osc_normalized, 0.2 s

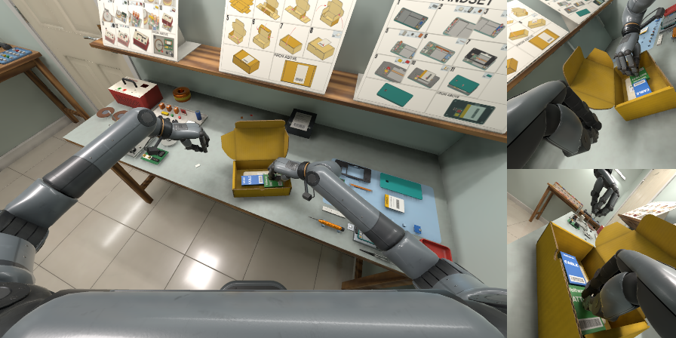R 532 -78 839, 19 31 -93, 49 79 36, 0, tips 16 41 123, 24 52 125, 6 50 125, -13 51 121. L 588 188 945, 9 -23 -97, -40 88 -25, 0, tips 15 -42 120, 24 -52 125, 6 -52 126, -13 -52 121. Base. Head 0 54. Camera 123 0 1470, 58 0 -81, 0 -100 0

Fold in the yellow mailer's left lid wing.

[0.001, 0.001, -0.037, 0.000, 0.000, 0.000, 1.00, 0.000, 0.000, 0.000, 0.000, 0.000, 0.000, 0.000, 0.000, 0.000, 0.000, 0.000, 0.000, 0.000, 0.000, 0.000, 0.000, 0.000, 0.000, 1.00, 0.000, 0.000, 0.000, 0.000, 0.000, 0.000, 0.000, -0.001, -0.009, 0.000, 0.000, 0.000, 0.000, 0.000, 0.000, 0.000, 0.000]
